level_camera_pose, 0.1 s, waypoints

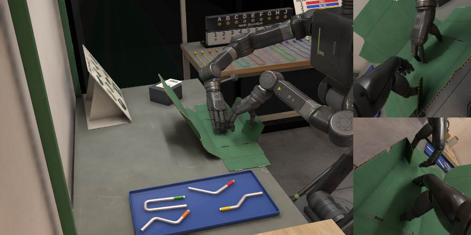R 136 782 1511, -1 100 -3, 18 -3 -98, 96, tips 15 -12 123, 21 106 124, 4 107 125, -13 107 122, -28 104 102. L 207 738 1399, -1 100 0, 99 1 -15, 50, tips 14 -15 125, 21 -79 125, 4 -80 125, -12 -80 121, -28 -82 109. Base. Camera 1646, -3 44 90, 100 6 0
R534695628499600497518497402096t500500500i500500500m500500500r500500500l500500500 L552684600499600500599501485050t500500500i500500500m500500500r500500500l500500500 B500500500

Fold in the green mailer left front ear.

R535699628500600498519498402089t497506501m501497501 L553684603499600500599501485049t502499500l500499500 B501500500
